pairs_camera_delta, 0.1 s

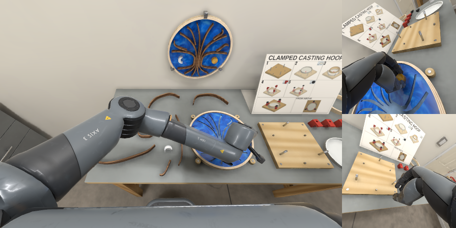R 596 164 452, 0 59 80, 49 -70 52, 15, tips 17 31 124, 25 63 124, 6 63 124, -13 41 66. L 320 129 619, 7 57 82, -76 56 -33, 20, tips 17 -27 123, 25 -63 125, 6 -65 124, -14 -43 56. Base. Camera 610, 0 -59 -81

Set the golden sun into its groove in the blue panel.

R: position x=+0 y=+0 z=+0 grip=+1 thumb thumb_x=+0 thumb_y=-1 thumb_z=+0 index index_x=+0 index_y=+0 index_z=+0 middle middle_x=+0 middle_y=+0 middle_z=+0 ring ring_x=+0 ring_y=+0 ring_z=+0 | L: position x=+2 y=+1 z=+1 grip=-15 thumb thumb_x=+4 thumb_y=-29 thumb_z=-10 index index_x=-1 index_y=+15 index_z=-5 middle middle_x=+0 middle_y=+15 middle_z=-6 ring ring_x=+0 ring_y=+0 ring_z=+0 | base forward=+0 left=+0 turn_left=+0.0
